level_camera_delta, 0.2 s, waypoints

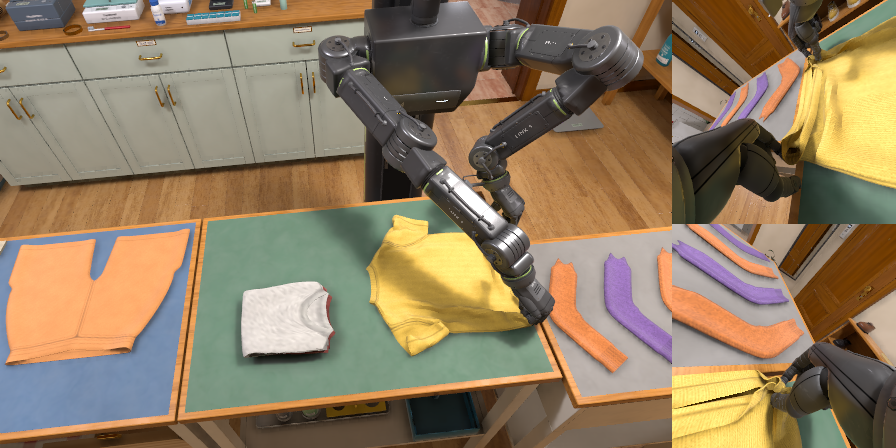R 385 872 463, 0 100 0, 77 0 -64, 2, tips 12 30 104, 13 53 105, 6 37 61, -8 34 54, -18 33 48. L 382 870 707, 0 100 0, -70 0 71, 13, tips 13 -21 104, 13 -58 105, 5 -36 62, -8 -34 55, -18 -33 50. Base. Camera 1695, -3 77 64, 100 4 0

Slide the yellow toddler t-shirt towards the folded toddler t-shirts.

R484466508500503501510t500490501i499507501m500500501r500500500l501500501 L496469499501509499510t500506500i500494500m500500500r500500499l500500500 B500500500
